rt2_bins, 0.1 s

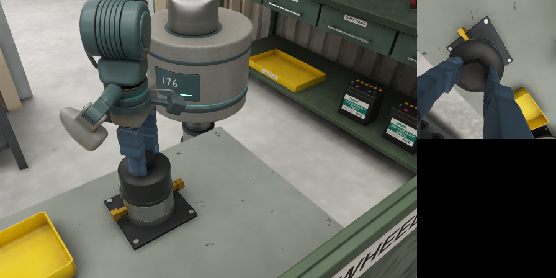R 614 146 138, -1 -1 -100, 99 11 -1, 38. Base. Camera 998 423 567, -73 -28 -62, -36 93 1

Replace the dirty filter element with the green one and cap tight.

0 127 130 128 128 128 164 174 128 128 128
